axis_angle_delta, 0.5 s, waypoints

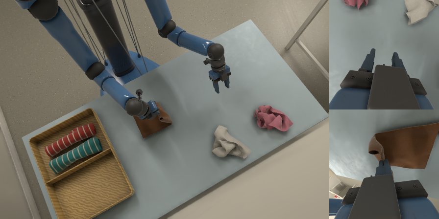R 546 -2 97, 1 40 -92, -4 -92 -40, 3. L 601 357 101, 50 0 -86, -1 -100 0, 50. Base. Camera 932 -107 1318, -29 12 -95, 49 87 -4

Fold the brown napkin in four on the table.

right position: -0.2 -5.0 -2.4; rotation: 0.99 -0.09 -0.11 10.1; gripper: 0.0
left position: 0.0 0.0 0.0
base: 0.0 0.0 0.0
